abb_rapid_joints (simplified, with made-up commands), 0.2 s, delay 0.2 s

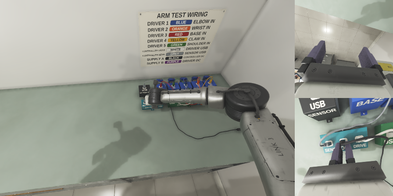R joints 89 24 -114 84 61 -57 80, 649 -120 886, 47 -4 -88, -7 -100 0, 12. L joints 158 76 -125 129 121 -106 52, 311 365 1218, 0 0 -100, 0 -100 0, 94. Torso joints 330. Base. Head -10 52. Camera 234 -13 1473, 61 -11 -79, -17 -98 0
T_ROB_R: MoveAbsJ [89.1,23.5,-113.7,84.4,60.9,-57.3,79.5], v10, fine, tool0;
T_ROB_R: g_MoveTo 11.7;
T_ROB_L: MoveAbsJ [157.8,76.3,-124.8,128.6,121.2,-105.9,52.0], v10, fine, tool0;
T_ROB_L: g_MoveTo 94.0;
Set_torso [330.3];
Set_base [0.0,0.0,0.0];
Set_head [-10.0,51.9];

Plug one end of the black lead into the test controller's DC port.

T_ROB_R: MoveAbsJ [88.6,23.4,-113.8,84.3,60.6,-57.1,79.7], v20, fine, tool0;
T_ROB_R: g_MoveTo 0.0;
T_ROB_L: MoveAbsJ [157.9,76.3,-124.7,128.5,121.3,-106.0,52.0], v10, fine, tool0;
Set_base [0.0,0.1,0.0];
Set_head [-9.9,51.9];
